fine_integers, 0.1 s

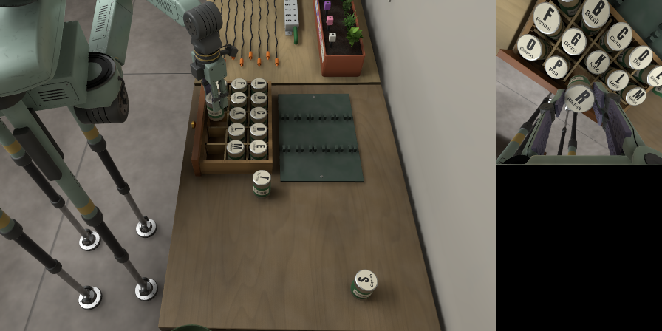R 513 20 141, 0 -1 -100, 44 -90 0, 46. Base. Camera 481 -780 930, 8 57 -82, 98 -19 -3
51253,2032,14138,30561,7060,-39,4635,0,0,0

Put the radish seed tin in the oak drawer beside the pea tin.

51245,2066,11118,30496,7041,108,4268,-18,-1,0
